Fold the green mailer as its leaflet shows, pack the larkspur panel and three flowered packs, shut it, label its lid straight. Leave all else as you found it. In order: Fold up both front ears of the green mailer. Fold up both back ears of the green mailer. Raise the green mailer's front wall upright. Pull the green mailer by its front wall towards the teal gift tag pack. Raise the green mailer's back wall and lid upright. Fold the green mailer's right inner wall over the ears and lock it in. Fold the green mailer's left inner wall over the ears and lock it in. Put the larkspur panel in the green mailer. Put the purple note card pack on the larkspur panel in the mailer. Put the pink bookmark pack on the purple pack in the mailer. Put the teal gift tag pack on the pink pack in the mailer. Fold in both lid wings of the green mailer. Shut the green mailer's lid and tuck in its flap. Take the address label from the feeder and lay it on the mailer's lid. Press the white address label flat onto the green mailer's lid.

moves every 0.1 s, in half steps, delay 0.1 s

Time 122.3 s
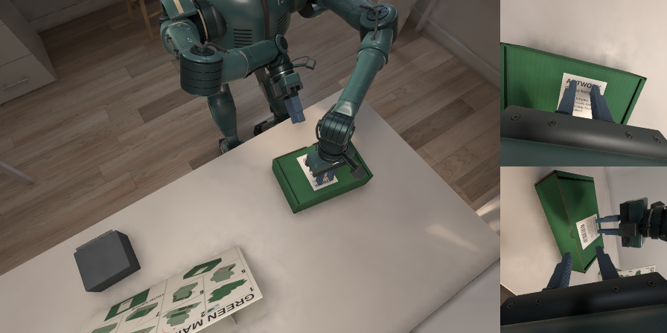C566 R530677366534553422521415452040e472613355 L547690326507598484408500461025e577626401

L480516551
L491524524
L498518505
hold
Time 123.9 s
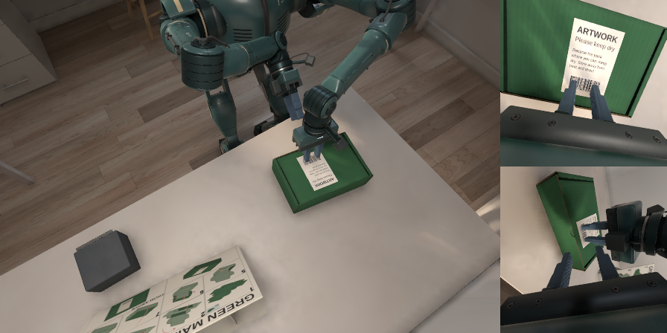C566 R530677366533553422521415452040e473612355 L542691340507598484408500461025e584621406

L534498416
L532506421
L521514451
L510522478
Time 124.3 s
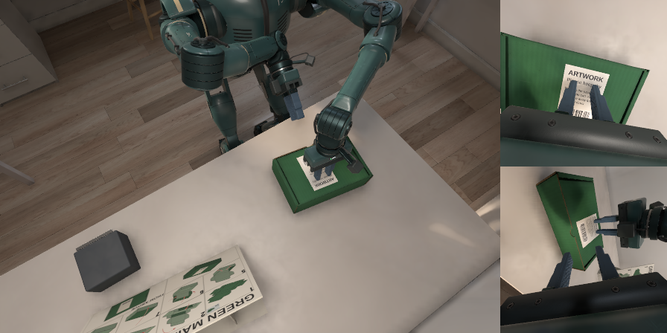C566 R530677366533553422521415451040e473612355 L548692325507599485408501461025e576627400

L504516494
L501504497
L500490500
L500476500
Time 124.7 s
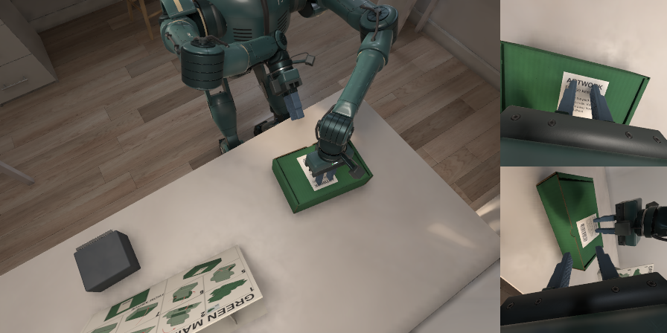C566 R530677366533553422521415452040e473612355 L548693324507599485408500461025e576628400

L500476500
hold
R500500500
hold
L504498505500500500503
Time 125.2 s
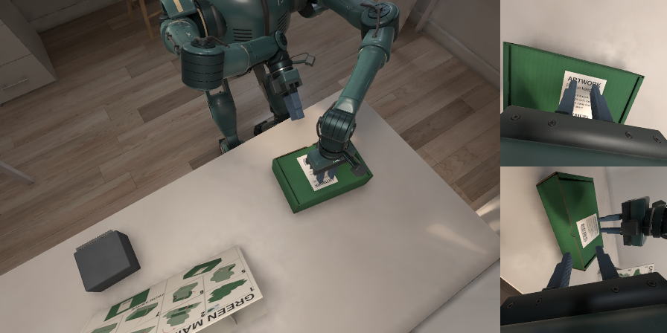C566 R530677366533553422521415451040e473612355 L549689324507599484408500461025e576627400

L532486523497500503500
L563472541494500507503e577468548
L581464551494500507500
L580464554494500507503
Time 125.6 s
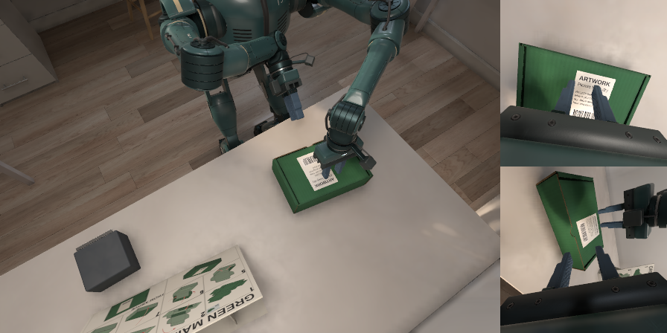C566 R530677366534553422521415452040e473613355 L557685330504598482408497461031e589622409

L578464554495500509500
L581464555495500509504
L580464554495500509500
L580464554497500508503
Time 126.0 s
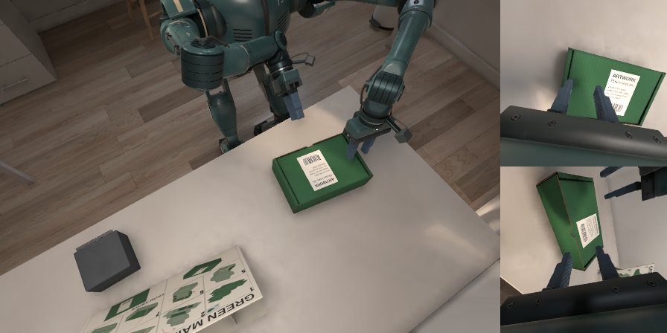C566 R530677366534553422521415452040e473612355 L574678341499597477408490461038e605619425

L580464554497500508500
L574468550496500506500
L546480532498500505500
L517492512499500503500
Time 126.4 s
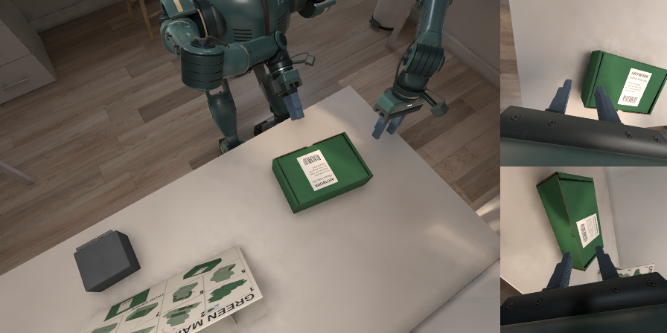C566 R530677366534553422521415452040e473612355 L590671352494596474409484462041e614620439

hold
hold
hold
hold
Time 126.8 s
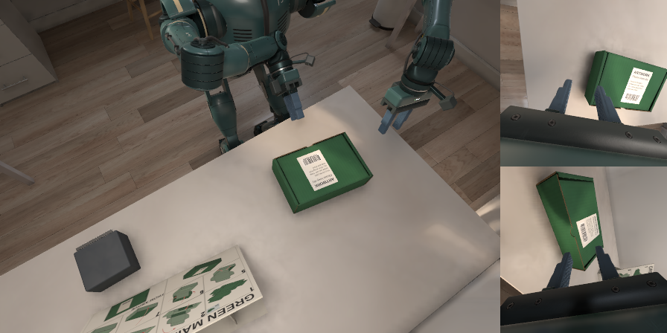C566 R530677366533553422521415451040e473612355 L590670352493596474409483462041e614620439

hold
hold
hold
hold
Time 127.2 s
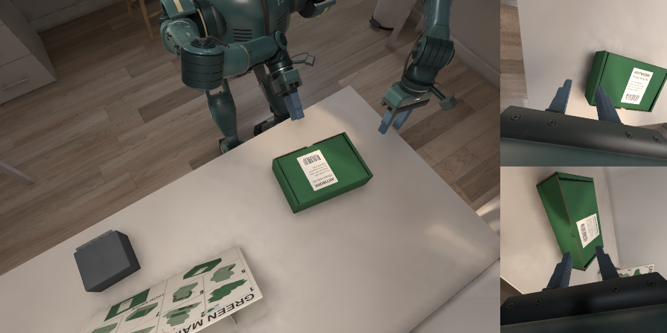C566 R530677366533553422521415451040e473612355 L590670352493596474409483462041e614620439

hold
hold
hold
hold
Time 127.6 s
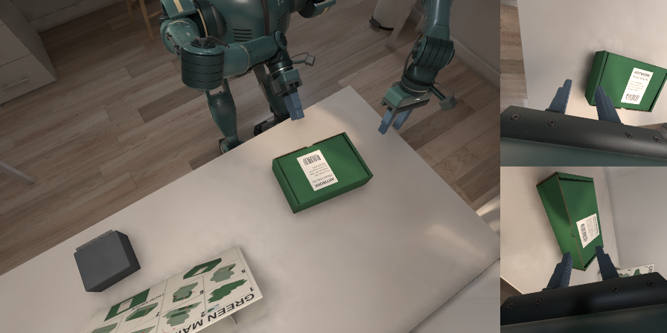C566 R530677366533553422521415451040e473612355 L590670352493596474409483462041e614620439

done
